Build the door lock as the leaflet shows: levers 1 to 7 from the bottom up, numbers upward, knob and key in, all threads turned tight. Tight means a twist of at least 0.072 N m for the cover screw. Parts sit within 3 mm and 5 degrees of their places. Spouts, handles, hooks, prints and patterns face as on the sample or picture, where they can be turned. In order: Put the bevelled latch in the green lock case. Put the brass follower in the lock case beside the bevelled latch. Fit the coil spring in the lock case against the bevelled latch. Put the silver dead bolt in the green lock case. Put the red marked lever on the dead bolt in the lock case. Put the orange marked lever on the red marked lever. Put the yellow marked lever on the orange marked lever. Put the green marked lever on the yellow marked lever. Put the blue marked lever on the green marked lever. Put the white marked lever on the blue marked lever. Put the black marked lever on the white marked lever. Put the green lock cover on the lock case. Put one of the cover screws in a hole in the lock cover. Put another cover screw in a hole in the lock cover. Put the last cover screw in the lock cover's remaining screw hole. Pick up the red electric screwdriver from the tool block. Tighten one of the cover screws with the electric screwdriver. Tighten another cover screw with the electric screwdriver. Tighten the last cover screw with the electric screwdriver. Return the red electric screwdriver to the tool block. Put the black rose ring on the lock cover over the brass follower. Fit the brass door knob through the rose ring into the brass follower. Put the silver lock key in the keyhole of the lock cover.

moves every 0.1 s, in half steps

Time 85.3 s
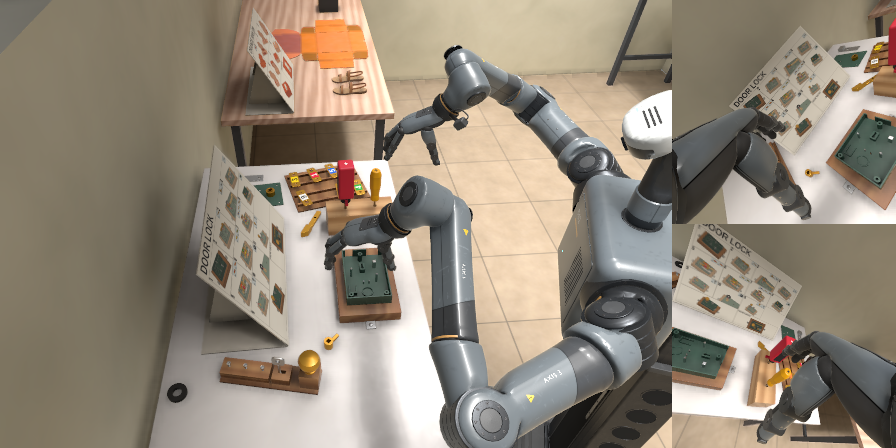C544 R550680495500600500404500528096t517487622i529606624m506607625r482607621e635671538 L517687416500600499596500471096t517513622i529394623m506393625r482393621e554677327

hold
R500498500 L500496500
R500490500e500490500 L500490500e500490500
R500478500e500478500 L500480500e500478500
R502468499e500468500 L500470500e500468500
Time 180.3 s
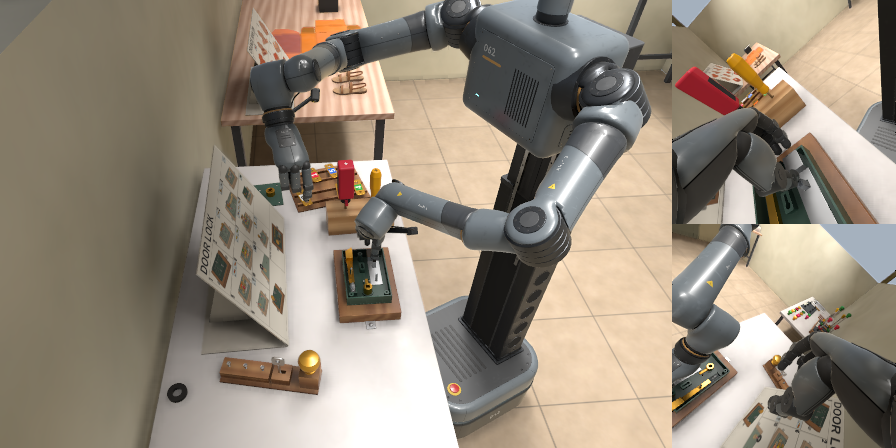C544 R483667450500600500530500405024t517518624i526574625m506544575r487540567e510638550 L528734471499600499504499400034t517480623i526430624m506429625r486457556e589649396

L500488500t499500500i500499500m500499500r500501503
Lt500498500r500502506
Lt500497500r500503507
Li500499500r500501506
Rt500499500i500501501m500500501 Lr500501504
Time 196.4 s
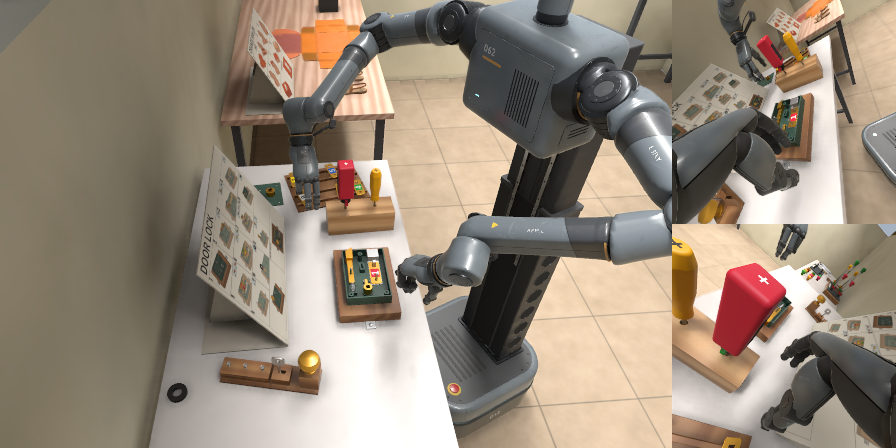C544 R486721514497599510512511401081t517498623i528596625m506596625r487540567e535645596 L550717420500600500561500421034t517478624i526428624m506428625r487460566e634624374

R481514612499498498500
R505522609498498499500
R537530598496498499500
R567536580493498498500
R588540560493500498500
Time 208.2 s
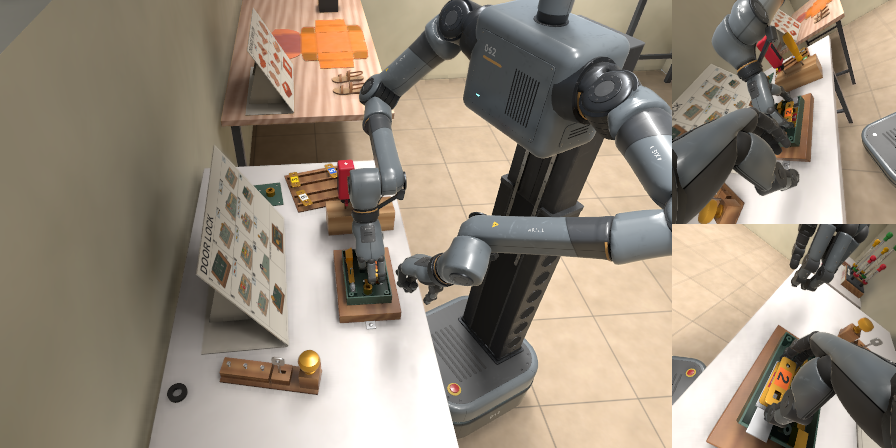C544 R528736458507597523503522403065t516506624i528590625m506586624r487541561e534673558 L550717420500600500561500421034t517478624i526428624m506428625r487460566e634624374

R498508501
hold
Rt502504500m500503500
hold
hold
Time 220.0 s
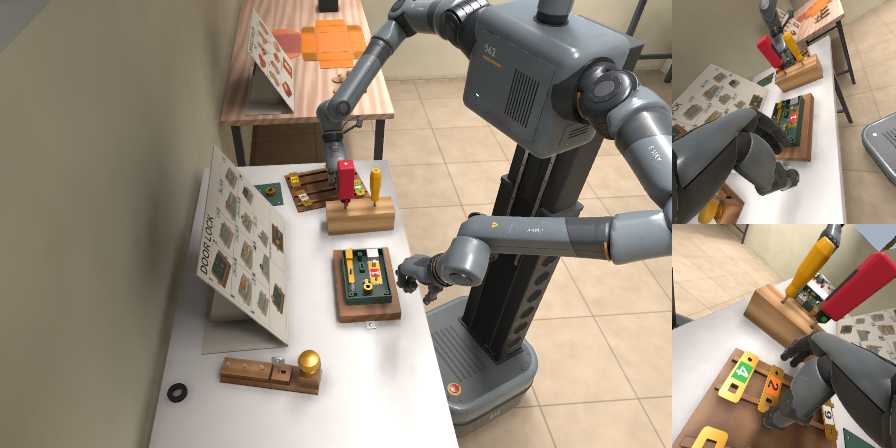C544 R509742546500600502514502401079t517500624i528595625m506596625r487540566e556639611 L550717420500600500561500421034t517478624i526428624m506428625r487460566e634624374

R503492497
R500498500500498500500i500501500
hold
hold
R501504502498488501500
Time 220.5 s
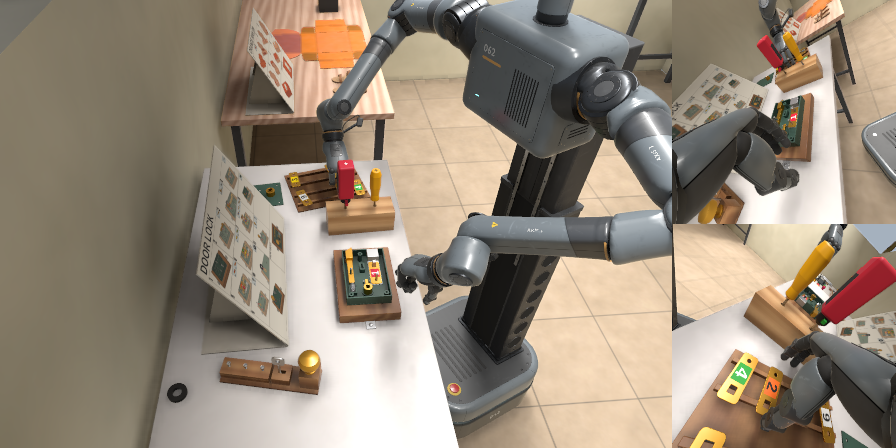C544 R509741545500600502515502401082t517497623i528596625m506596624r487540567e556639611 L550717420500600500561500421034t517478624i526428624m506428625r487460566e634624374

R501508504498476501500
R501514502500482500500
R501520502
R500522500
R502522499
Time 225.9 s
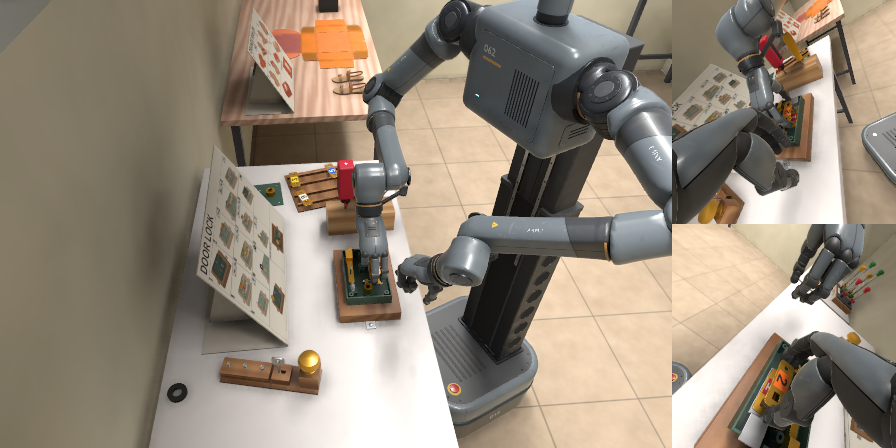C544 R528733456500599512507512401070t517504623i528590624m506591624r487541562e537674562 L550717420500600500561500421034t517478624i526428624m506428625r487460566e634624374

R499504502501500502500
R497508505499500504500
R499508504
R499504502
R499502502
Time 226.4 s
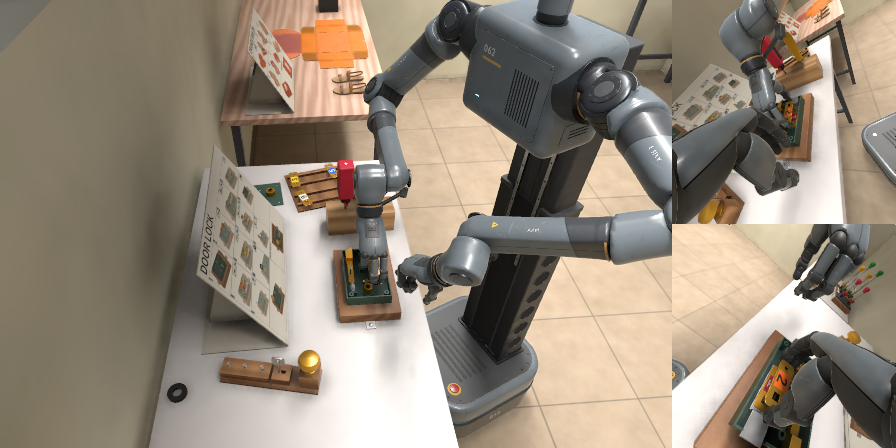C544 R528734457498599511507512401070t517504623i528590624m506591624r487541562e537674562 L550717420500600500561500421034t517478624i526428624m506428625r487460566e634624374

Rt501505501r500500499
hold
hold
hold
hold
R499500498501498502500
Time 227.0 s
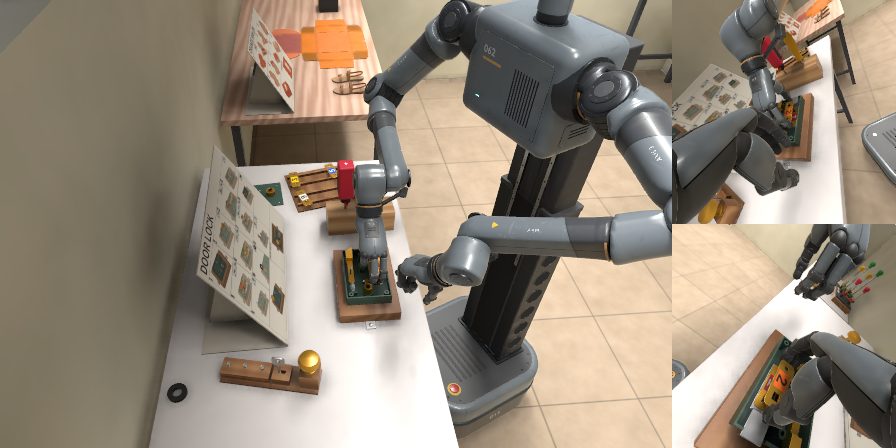C544 R528735457498599512507512401070t517503624i528590624m506590624r487541561e537674563 L550717420500600500561500421034t517478624i526428624m506428625r487460566e634624374

R499502498
hold
R500502500
R501504502
R501504502
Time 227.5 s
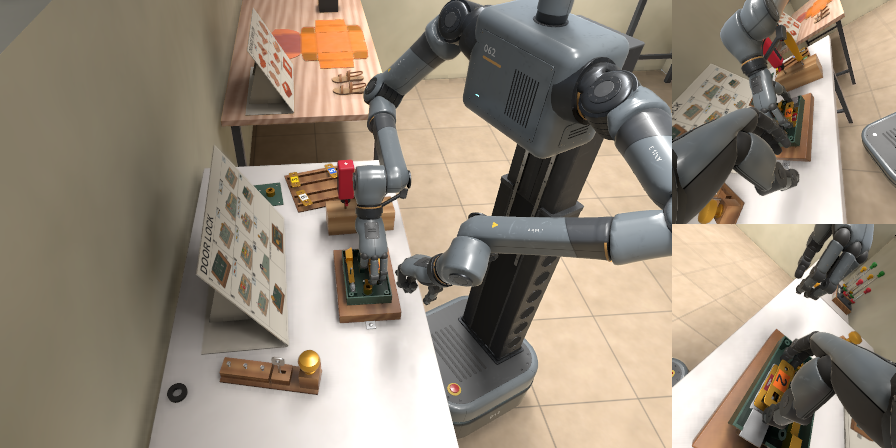C544 R528735457497599512507512401070t517503624i528590624m506590624r487541561e537674562 L550717420500600500561500421034t517478624i526428624m506428625r487460566e634624374

R500504500
hold
R500502500
R500504500
hold
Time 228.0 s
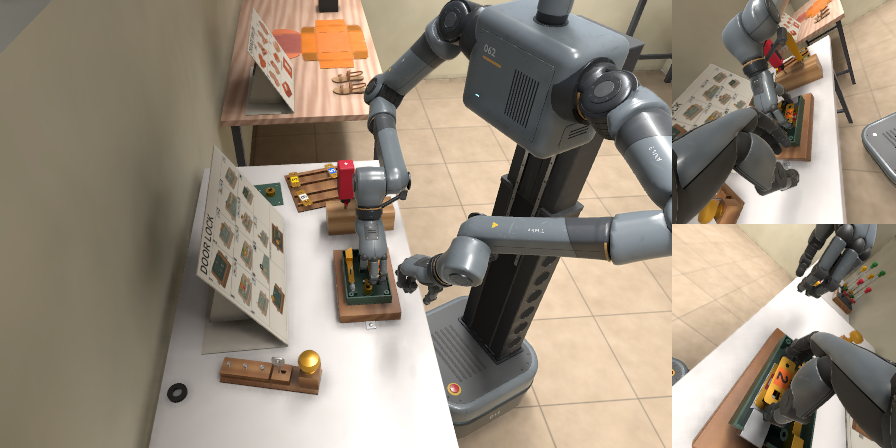C544 R528736457497599512507512401067t517506624i528590624m506588624r487541561e537675562 L550717420500600500561500421034t517478624i526428624m506428625r487460566e634624374

Rt499503500i500496501
hold
hold
R500496500
R500494500
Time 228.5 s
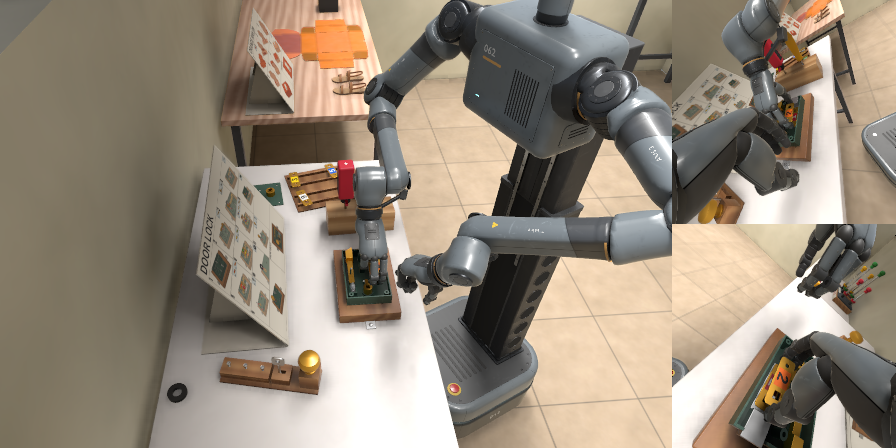C544 R528736457497599512507512401066t516505624i527590625m506588624r487541561e537675562 L550717420500600500561500421034t517478624i526428624m506428625r487460566e634624374

R500492500
R500492500
hold
hold
R500498500
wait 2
Rt502503500
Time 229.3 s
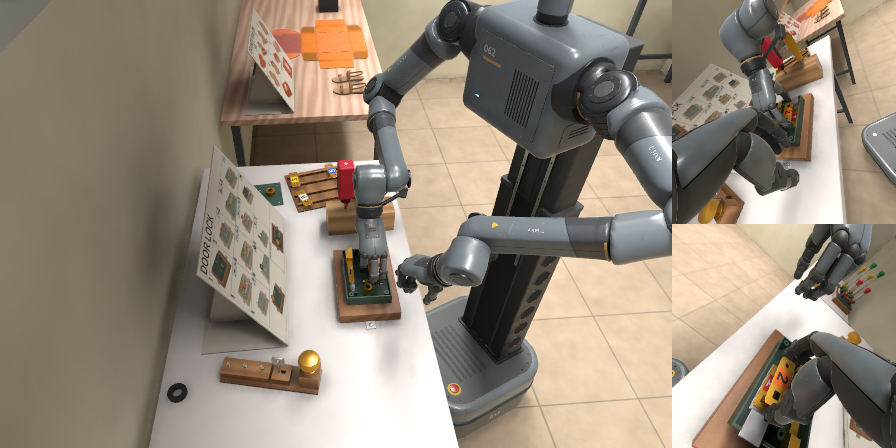C544 R528735457497599512507512401066t516505624i527590625m506588624r487541561e537674562 L550717420500600500561500421034t517478624i526428624m506428625r487460566e634624374

hold
hold
R501500502507504496500
R499500502512506492500
R498500501513506494500
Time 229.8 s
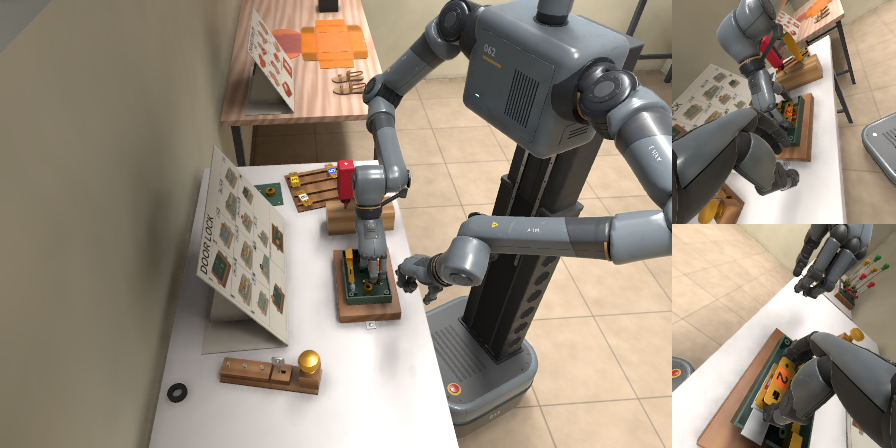C544 R528735457500599516505516401067t517505624i527590625m506588624r487541561e536674561 L550717420500600500561500421034t517478624i526428624m506428625r487460566e634624374

R498500501511506495500
R500500500509506495500
hold
Rt499504500
hold
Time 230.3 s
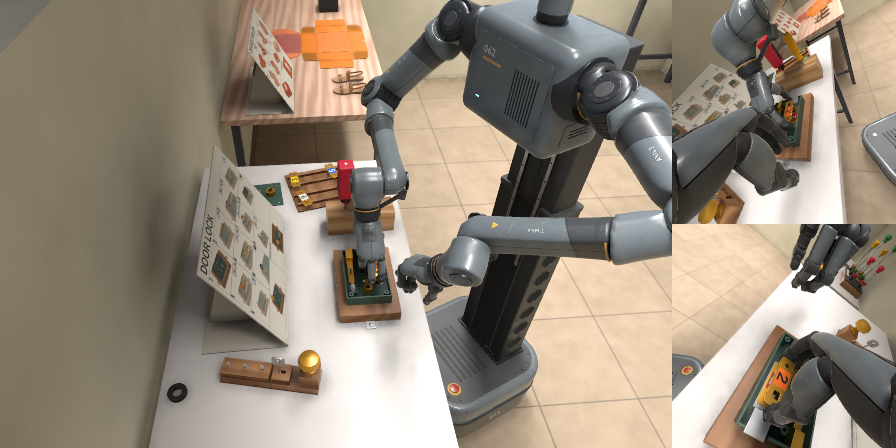C544 R528735458504597523502523403067t517505624i527590625m506588624r487541561e535674558 L550717420500600500561500421034t517478624i526428624m506428625r487460566e634624374

hold
R498502501500498500500
hold
R498502501500498500500
R498502501
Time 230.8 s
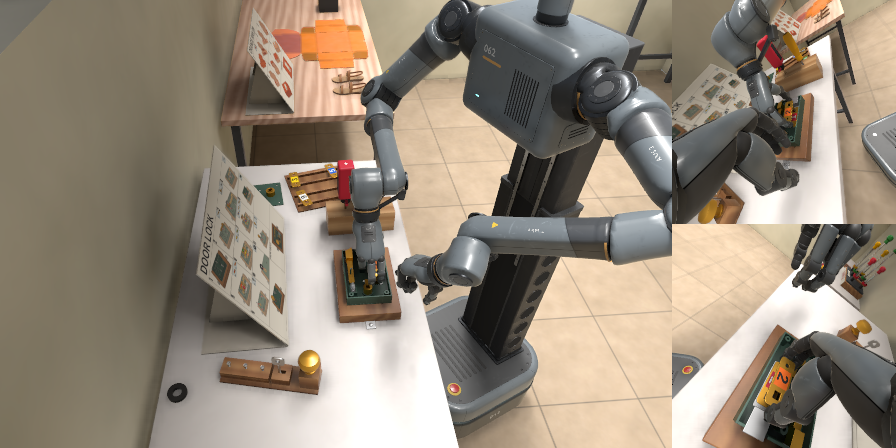C544 R527735458504597523503523403066t516505624i527590625m506588624r487541561e535674558 L550717420500600500561500421034t517478624i526428624m506428625r487460566e634624374

R500504500
R500506500
hold
R501508502
hold
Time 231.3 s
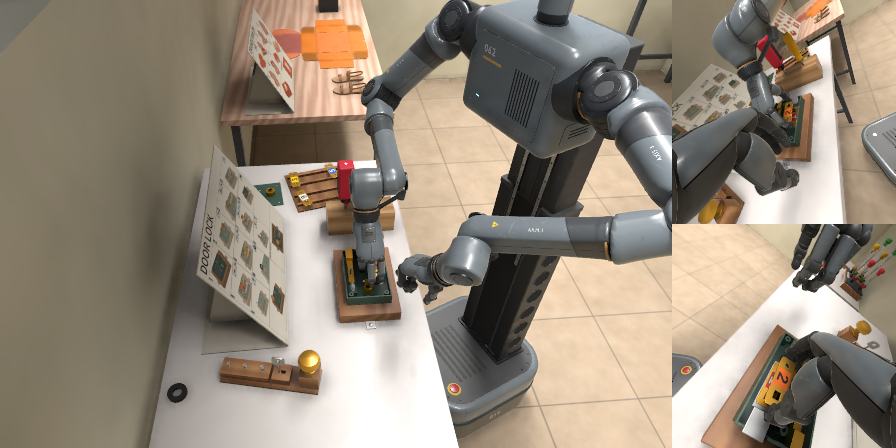C544 R527735458503598522504521402066t516506624i527590625m506587624r487541561e535674558 L550717420500600500561500421034t517478624i526428624m506428625r487460566e634624374

R499510502
hold
Rt502503500i500497500
hold
hold
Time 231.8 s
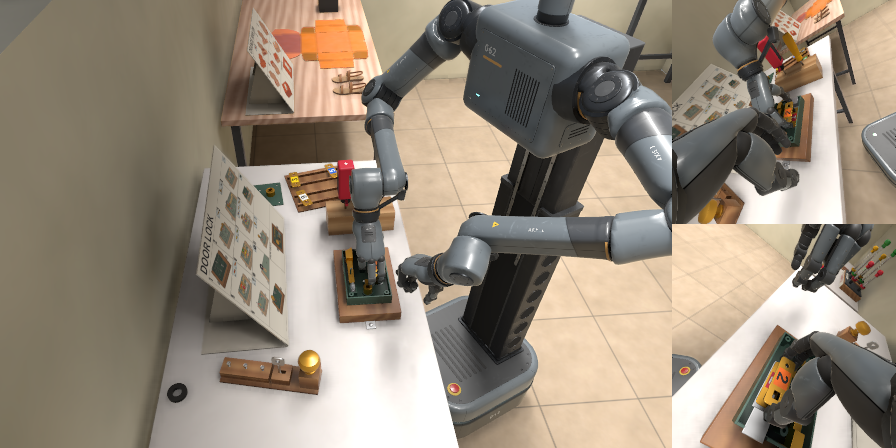C544 R527736458503598521504521402066t517505624i527589625m506586624r487541561e535674558 L550717420500600500561500421034t517478624i526428624m506428625r487460566e634624374

R499506502
R499502502
R501500502
R500500500
R500498500
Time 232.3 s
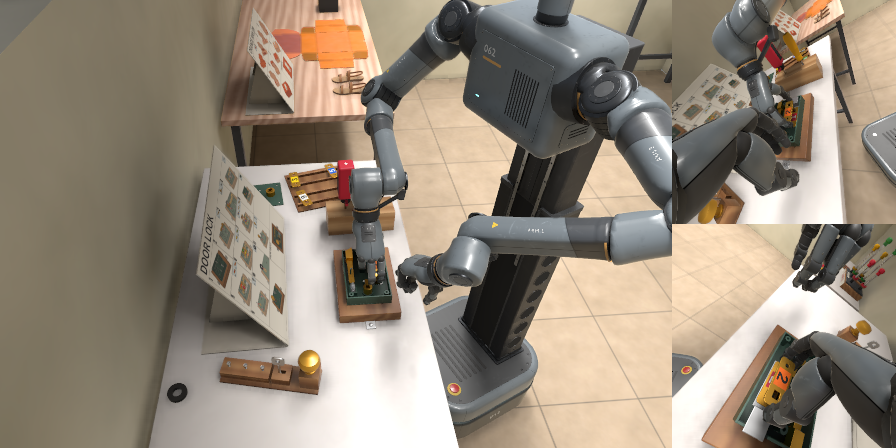C544 R527735458503598522504522402067t518505624i527589625m506587624r487541561e535674558 L550717420500600500561500421034t517478624i526428624m506428625r487460566e634624374

hold
Rt499504500i500498500
hold
hold
hold
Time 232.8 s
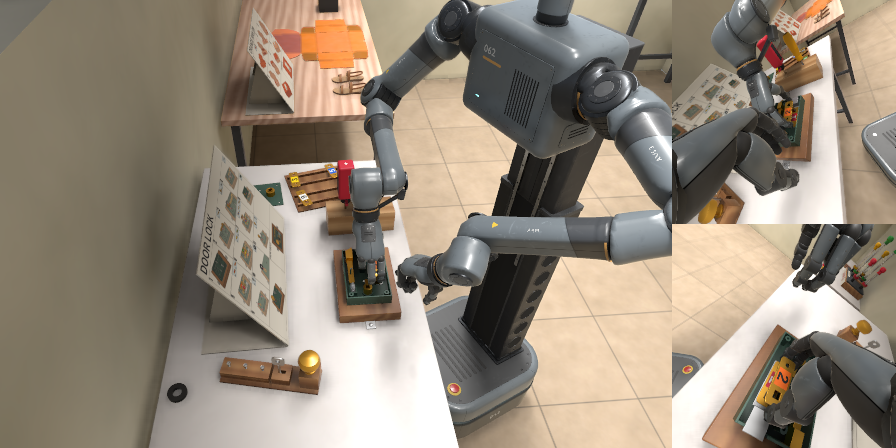C544 R527735458504597523504522403066t516506623i527590625m506588624r487541561e535674558 L550717420500600500561500421034t517478624i526428624m506428625r487460566e634624374

hold
R500502500
hold
R500504500
hold
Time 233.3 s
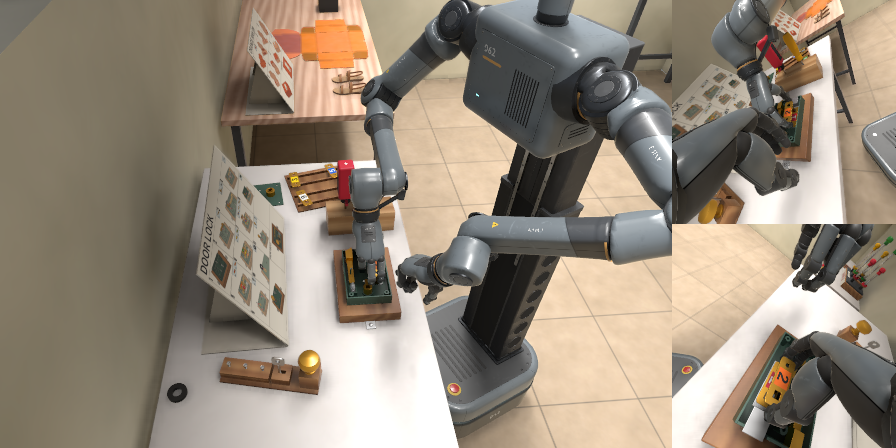C544 R527735458503597522504522403066t516506623i527590625m506587624r487541561e535674558 L550717420500600500561500421034t517478624i526428624m506428625r487460566e634624374

R501506502
hold
R499508502
R498510501
hold
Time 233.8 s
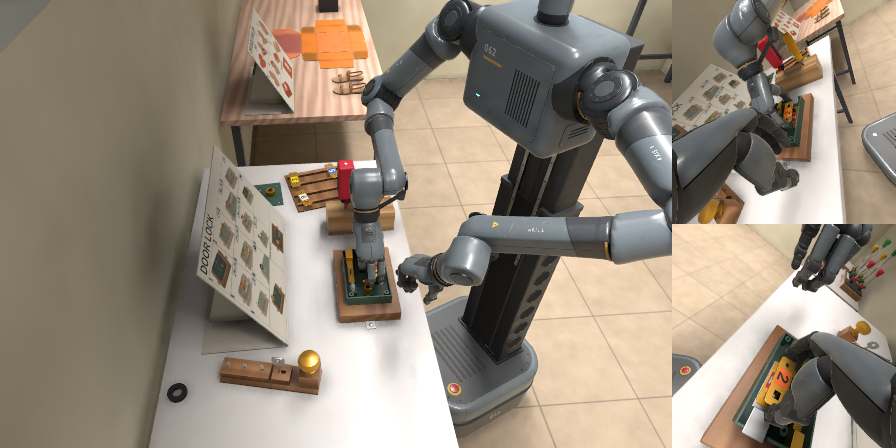C544 R527736457503598521504521402066t516506623i527590625m506586624r487541561e535674558 L550717420500600500561500421034t517478624i526428624m506428625r487460566e634624374

hold
Rt502503500i500497500
hold
hold
R499506502
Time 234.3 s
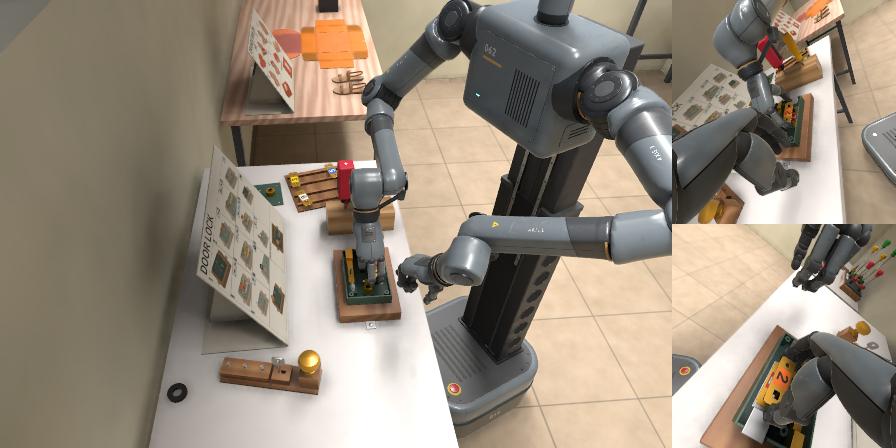C544 R527736457503598521504521402065t518505623i527589625m506586624r487541561e535674558 L550717420500600500561500421034t517478624i526428624m506428625r487460566e634624374

R499502502
R501500502
R500498500
hold
R500498500t499503500
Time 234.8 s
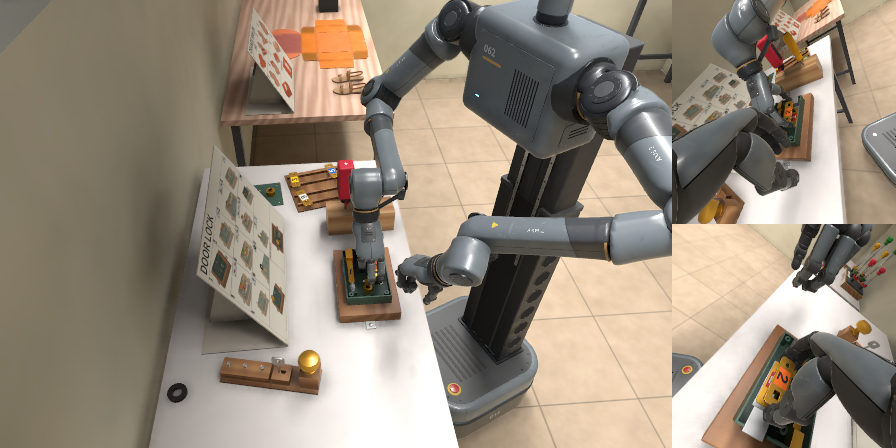C544 R527735458504597522504522403066t518505623i527589625m506587624r487541561e535674558 L550717420500600500561500421034t517478624i526428624m506428625r487460566e634624374

hold
hold
hold
R500492500
R500484500
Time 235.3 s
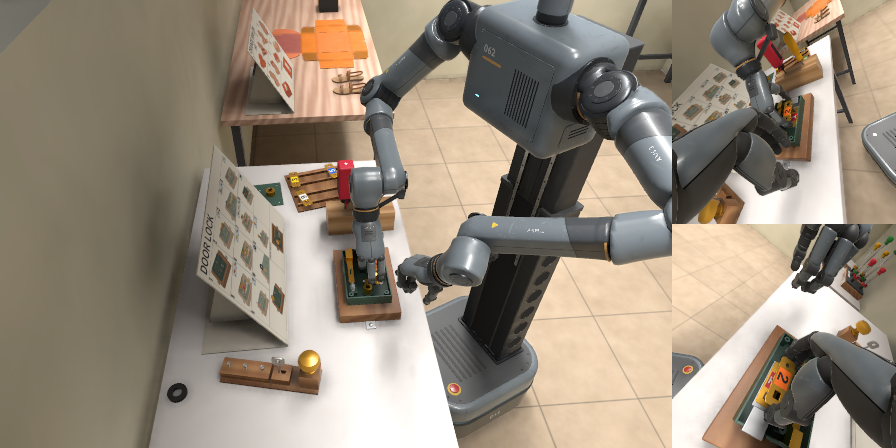C544 R527734458504597523504523403066t516506623i527589625m506588624r487541561e535674558 L550717420500600500561500421034t517478624i526428624m506428625r487460566e634624374

R501474502
R499466502
R490454509
R475448520
R445452539
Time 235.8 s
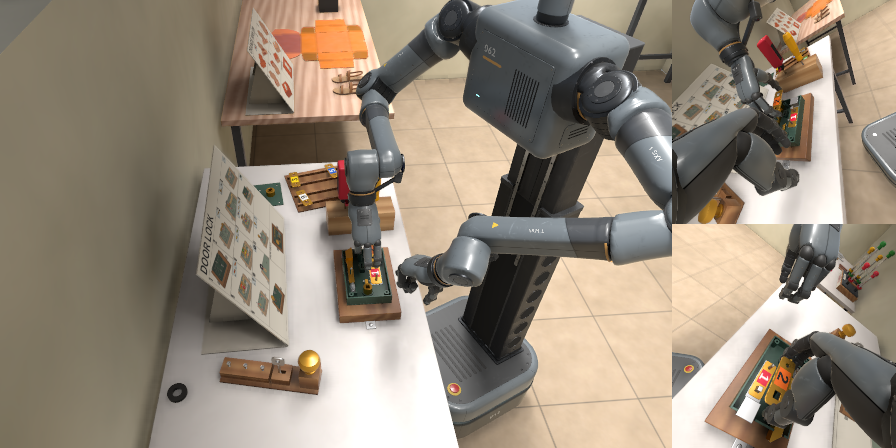C544 R523723461503597522504522403066t516506623i527589625m506588624r487541561e532670560 L550717420500600500561500421034t517478624i526428624m506428625r487460566e634624374

R421462559
R416472575499500498500
R420482584497498497500
R428490594495496497500
R438496602496496499500
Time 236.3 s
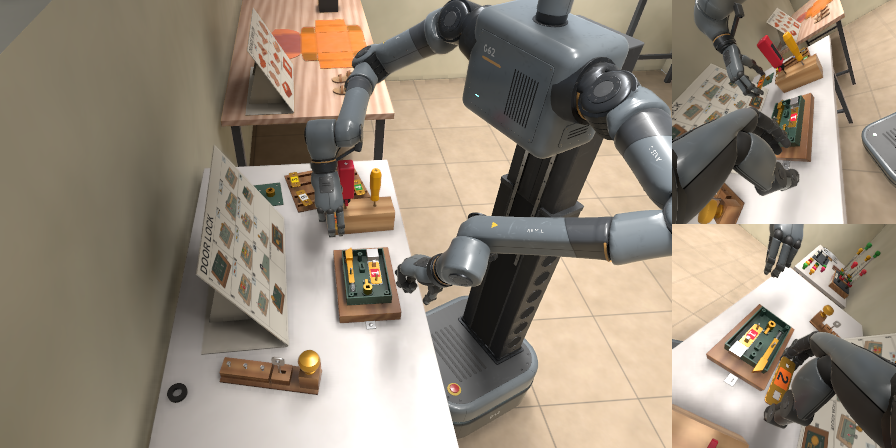C544 R503717481505598520506520402066t516506623i527589625m506588624r487541561e530660577 L550717420500600500561500421034t517478624i526428624m506428625r487460566e634624374

R446500606493494498500
R450504608491494498500
R456508613491494498500
R462512613491494498500
R475520614489492499500
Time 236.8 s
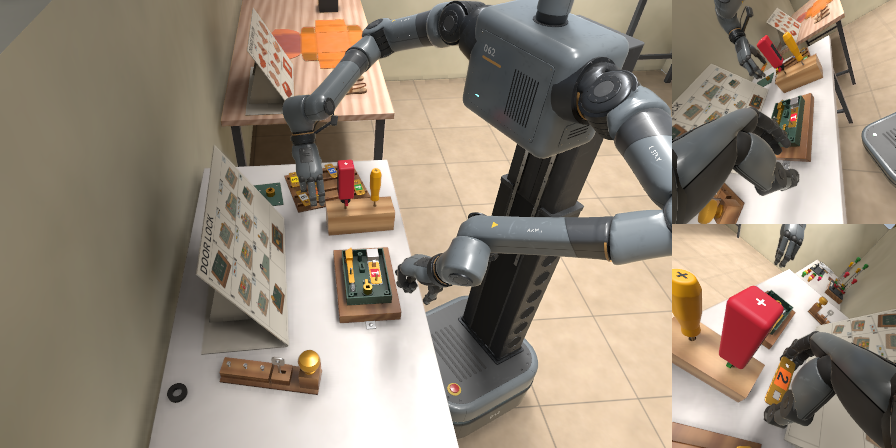C544 R490719514505599511512510401066t516505623i527589625m506588624r487541561e537648595 L550717420500600500561500421034t517478624i526428624m506428625r487460566e634624374

R490530614489492499500
R513542609490492501500
R534550596492490500500
R555558582492490502500
R568562568492492502500e551490531
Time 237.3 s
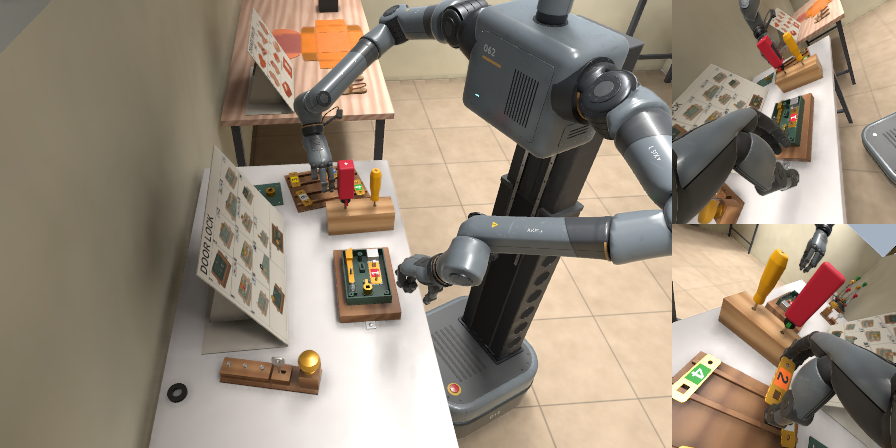C544 R498732540504600502521501402066t516505623i527589625m506588624r487541561e550643607 L550717420500600500561500421034t517478624i526428624m506428625r487460566e634624374

R566560554494494502500e542498521
R551554539497496503500e533506513
R531546522e520514503
R513534509500498500500e507518496
R502520501e500514494
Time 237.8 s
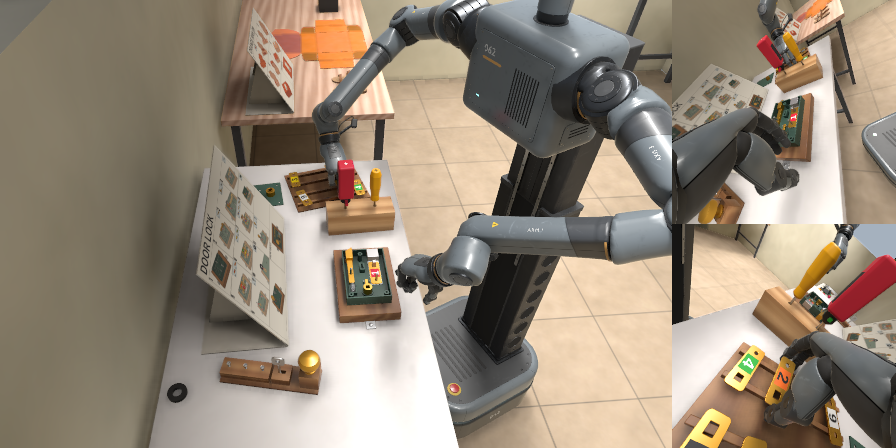C544 R508745548503600499524498403066t516505623i527589625m506588624r487541561e557645609 L550717420500600500561500421034t517478624i526428624m506428625r487460566e634623374

Re499506498
hold
hold
hold
Rt502503500
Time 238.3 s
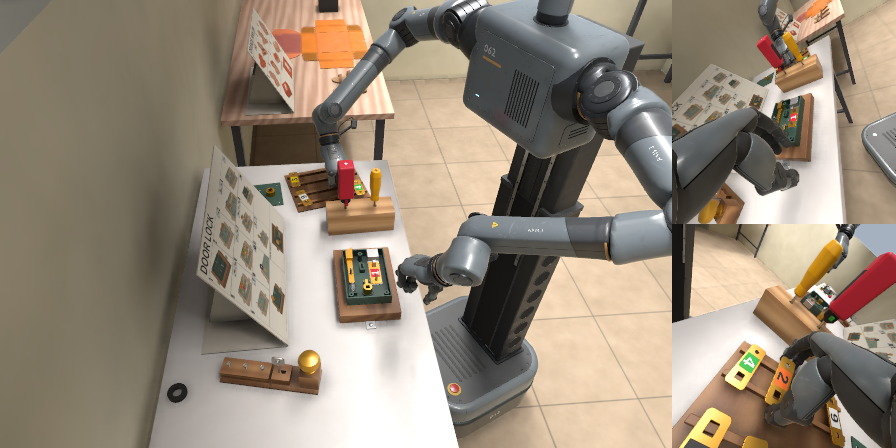C544 R508745548503600499524498403066t516505623i527589625m506588624r487541561e557646609 L550717420500600500561500421034t517478624i526428624m506428625r487460566e634624374

R500502500498500501500
R500506500498502501500
R501508502498504501500
R501508502499504502500
R501506502
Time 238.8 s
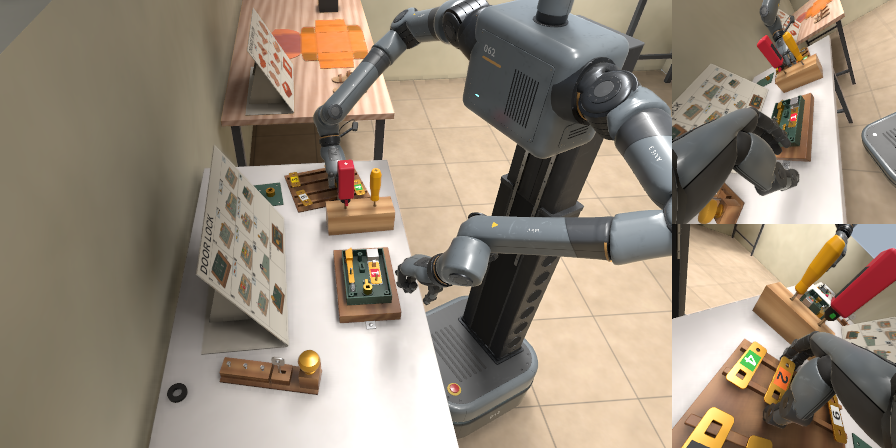C544 R508747548501600497522497402067t518505623i527589625m506588624r487541561e558647609 L550717420500600500561500421034t517478624i526428624m506428625r487460566e634624374

Rt499503500
hold
hold
Rt500502500i500499500
Rt501500500i500500501
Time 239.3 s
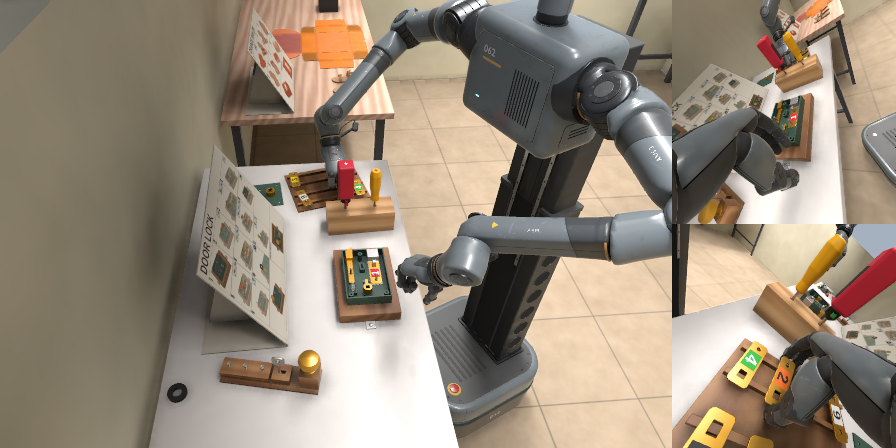C544 R508747548501600498522497402067t517505623i527590625m506588624r487541561e559647609 L550717420500600500561500421034t517478624i526428624m506428625r487460566e634624374

Rt501499500i500501500m500501500
Rt501498500i500501500m500502500
Rt500497500i500502500m500503500
Rt500497500i500503500m500504500
Rt500491500i501508500m500508500r500500502
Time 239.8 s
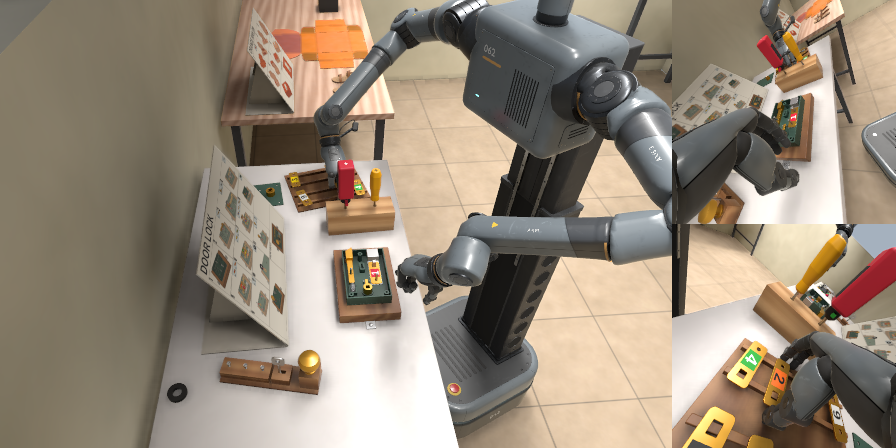C544 R508747548501600498522497402074t518502623i528593625m506591624r487541561e559647609 L550717420500600500561500421034t517478624i526428624m506428625r487460566e634624374

Rt500493500i501505500m500507500r500499504
Rt499495500m500505500r500499504
Rr500500503
Rm500501500r500500502
hold
hold
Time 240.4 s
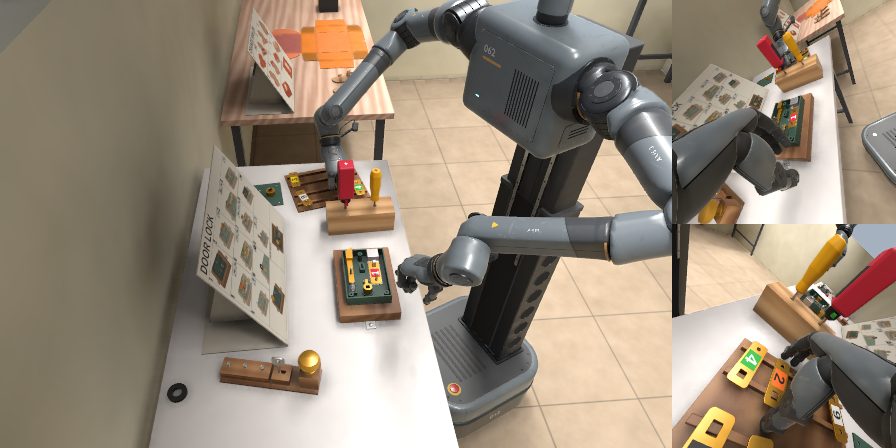C544 R508747548501600497522497402086t517495623i528598625m506598625r487540566e559647609 L550717420500600500561500421034t517478624i526428624m506428625r487460566e634624374

R503482497502498501500t500503501m500499500
R507466496505494503500t500506501i500498500m500498500r500500498
R507470496505494503500t500502500i500499500m500499500r500500501
R505480494504496501500t500503500i500499500m500498500r500500499
Rt500498500i500499500m500499500r500500501
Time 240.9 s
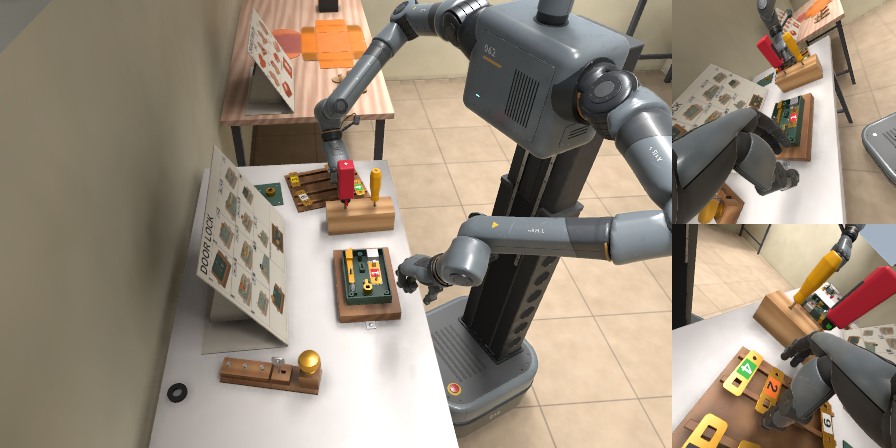C544 R509741547500600501525501403080t517499624i528596625m506596624r487540566e558642611 L550717420500600500561500421034t517478624i526428624m506428625r487460566e634624374

R500498500500498500500
hold
hold
R501506502500496500500
R501512502500490500500
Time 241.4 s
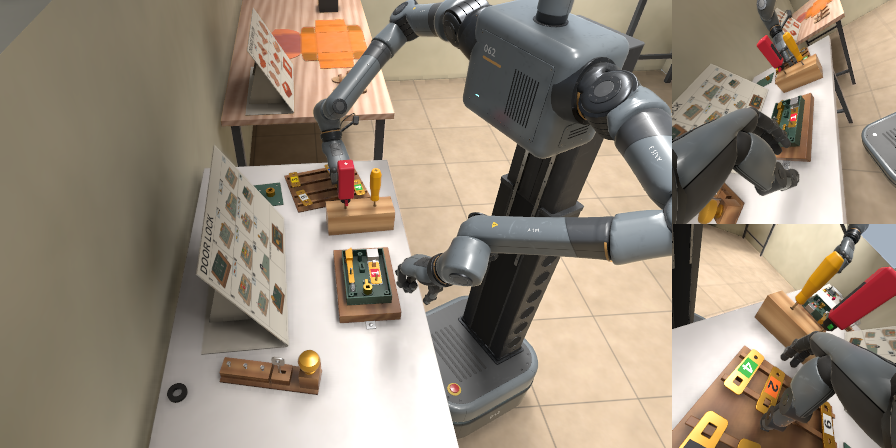C544 R509741547500600501527501404082t517497624i528595625m506596624r487540566e558642611 L550717420500600500561500421034t517478624i526428624m506428625r487460566e634624374

R500516500
R500520500
R500522500
R500520500
R500512500
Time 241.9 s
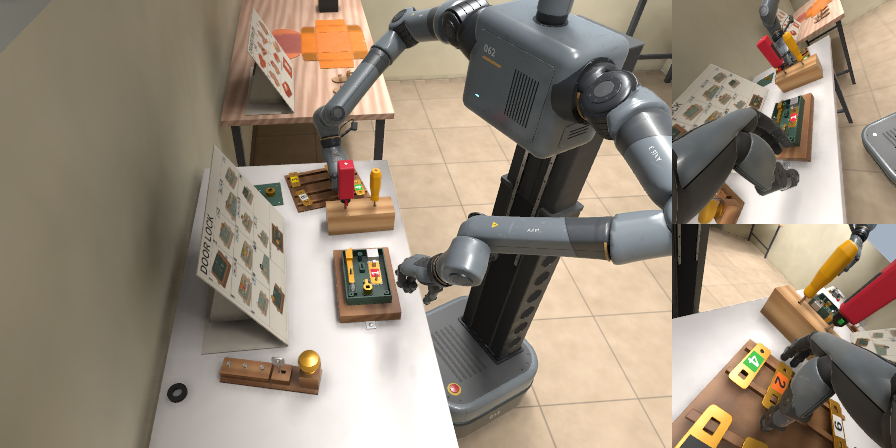C544 R509747547500600501530501405082t517497624i528595625m506596624r487540566e557647609 L550717420500600500561500421034t517478624i526428624m506428625r487460566e634624374

hold
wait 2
Rt500503500i500496500m500495500
hold
Ri500496500m500495500
Rt500503500i500496500m500495500
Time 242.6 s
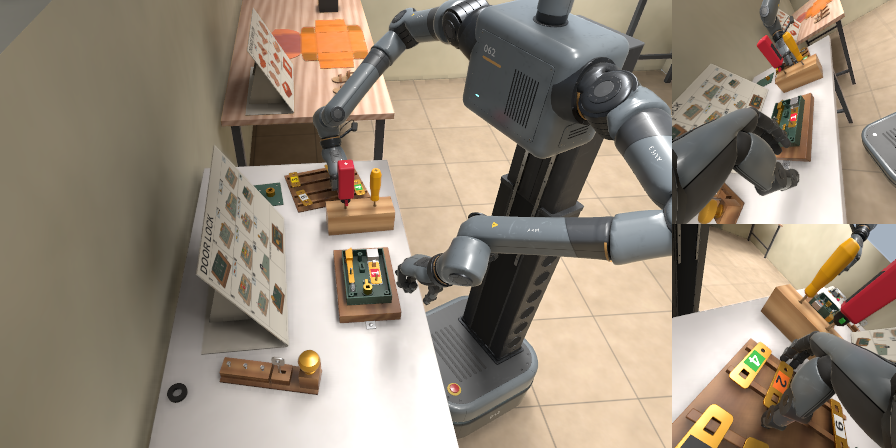C544 R509747547499600501530501405074t517500624i528591625m506590624r487540566e557647609 L550717420500600500561500421034t517478624i526428624m506428625r487460566e634624374

Ri500496500m500495500
Rt500503500i500496500m500499500
Rt500499500i500501500
Rt500502500i500499500m500498500r500500498
Rr500500497
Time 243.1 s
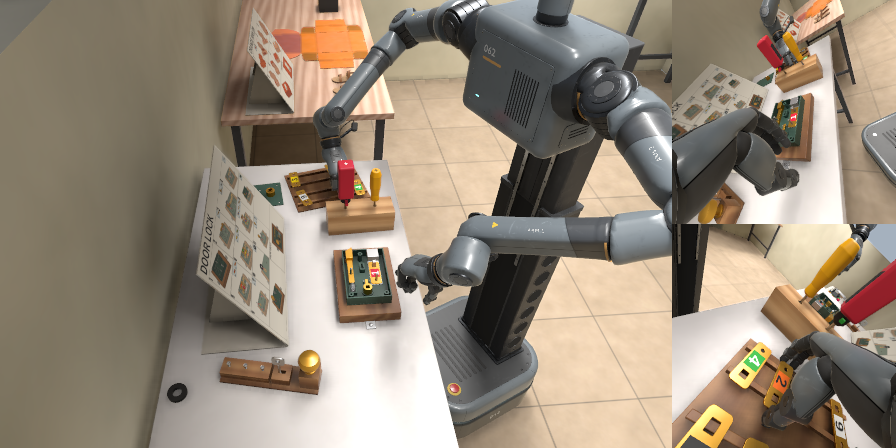C544 R509747547500600501530501405072t517501624i527589625m506590625r487540565e557647609 L550717420500600500561500421034t517478624i526428624m506428625r487460566e634624374

Rt500503500
Rm500497500r500500497
Rr500501498
Rr500501498
R500496500
R500488500
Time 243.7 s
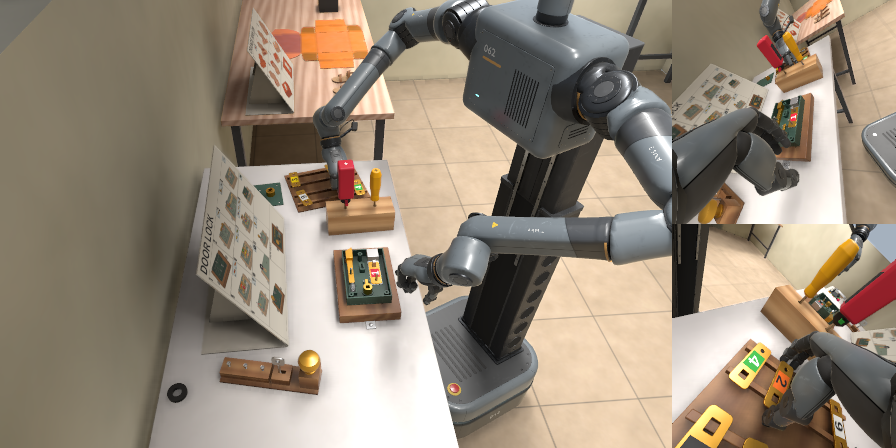C544 R509746547499600501530501405071t517501624i527589625m506589625r487541561e557647609 L550717420500600500561500421034t517478624i526428624m506428625r487460566e634624374

R500474500t500503500i500498500
R500460500e495464512
R487444491
R467430479502502499500
R448422465502504499500t500504500i500497500m500497499
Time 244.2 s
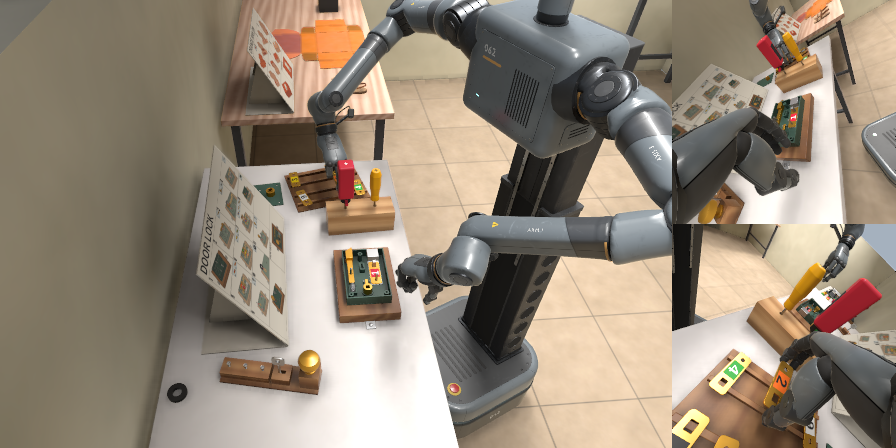C544 R504732544499600502529502404071t517501623i527589625m506589625r487541561e555639611 L550717420500600500561500421034t517478624i526428624m506428625r487460566e634624374

R433418455501506498500
R431422443501506498500
R437428429501506498500
R458442412501506498500
R482460395501506498500
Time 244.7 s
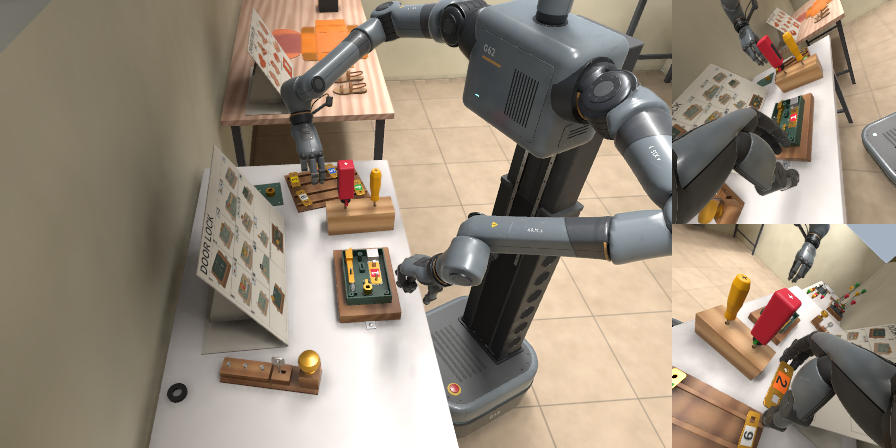C544 R489713525502600504524503403070t517501623i527588625m506588624r487541561e543640604 L550717420500600500561500421034t517478624i526428624m506428625r487460566e634624374

R508478385501504496500
R523492381501504496500
R535504384501504496500
R542510388501504498500
R547514390499504498500
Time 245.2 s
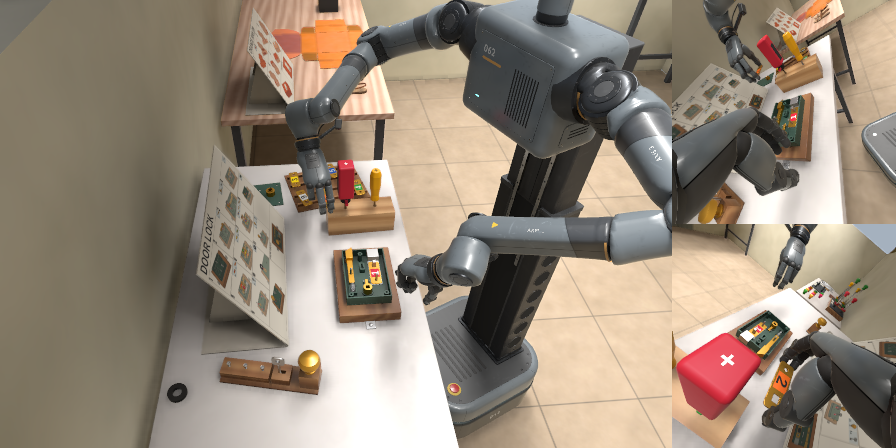C544 R497714493506600506520504402070t517501623i527588625m506588624r487541561e533651589 L550717420500600500561500421034t517478624i526428624m506428625r487460566e634624374

R554516392499504498500
R559520397502506499500
R566524399503506503500
R576530411504508505500
R586536423504510507500
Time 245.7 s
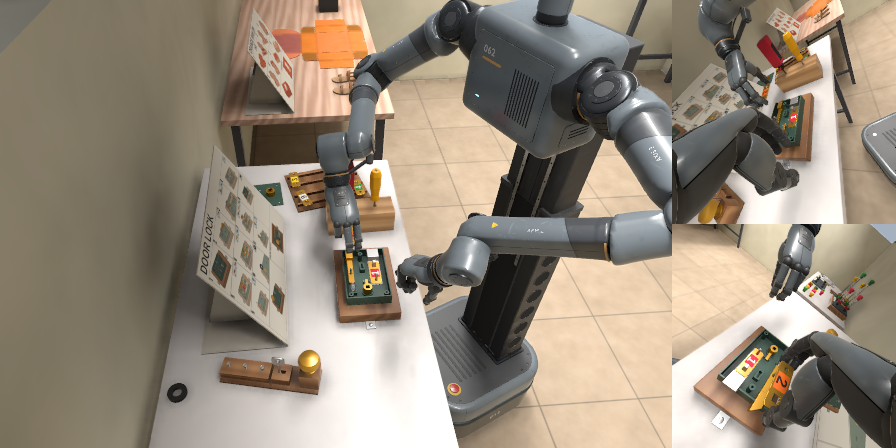C544 R515721466505600509513508401070t517501623i527588625m506588624r487541561e531664572 L550717420500600500561500421034t517478624i526428624m506428625r487460566e634624374

R586542437507510508500
R572544454507510508500
R549546469504508507500
R521540487
R504530499
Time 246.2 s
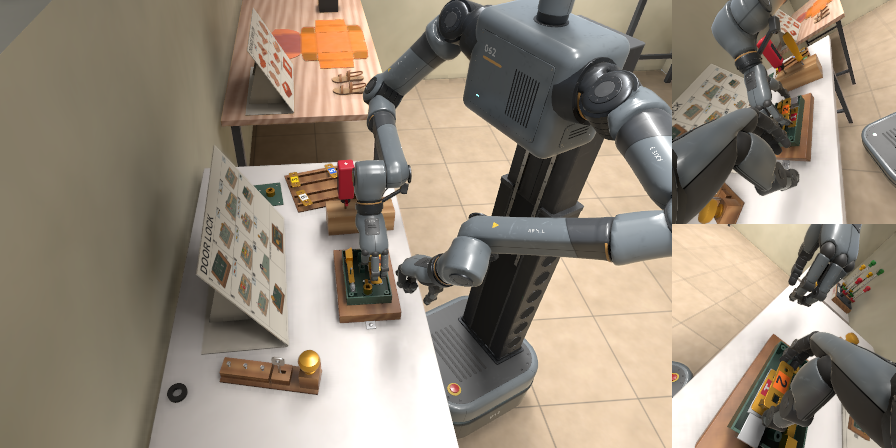C544 R528731456500599513506513401070t517501623i527588625m506588624r487541561e537674562 L550717420500600500561500421034t517478624i526428624m506428625r487460566e634624374

hold
hold
hold
hold
R498504501498500499500
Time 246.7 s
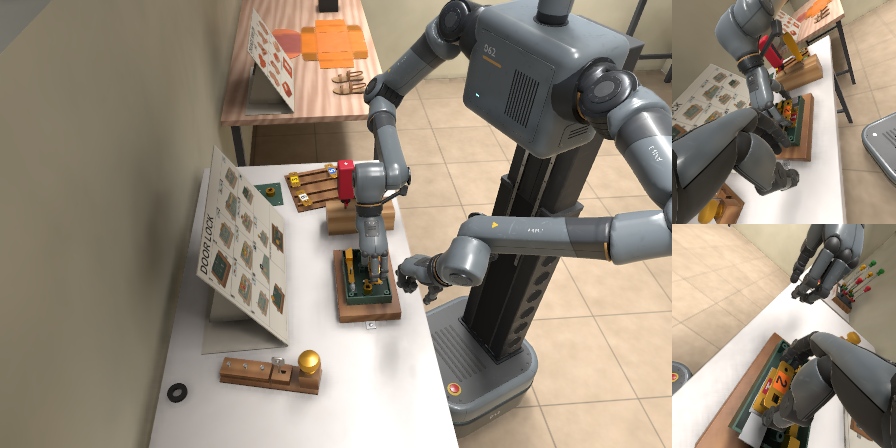C544 R528733456500599512506512401070t517501623i527588625m506588624r487541561e537674562 L550717420500600500561500421034t517478624i526428624m506428625r487460566e634624374

R497510503
R497510503498498499500
R499504502498498499500
hold
R500500500
hold
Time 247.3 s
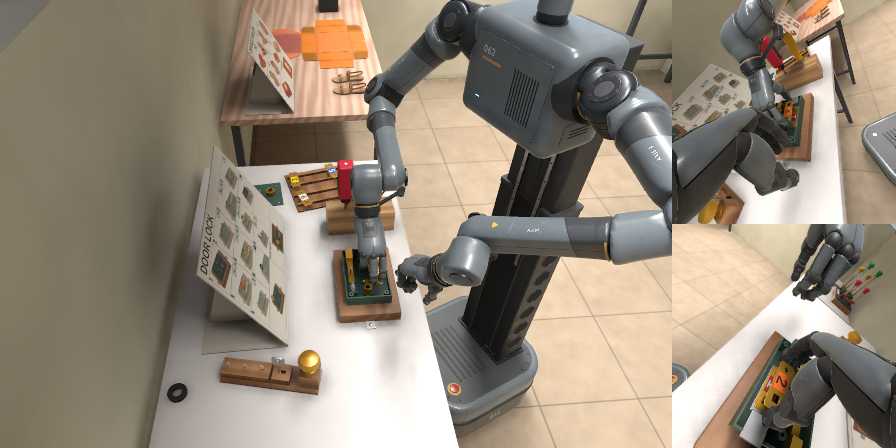C544 R528735457501599510507510401070t517501623i527588625m506588624r487541561e538674563 L550717420500600500561500421034t517478624i526428624m506428625r487460566e634624374

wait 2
R502500499
hold
R502502499
R500504500
hold
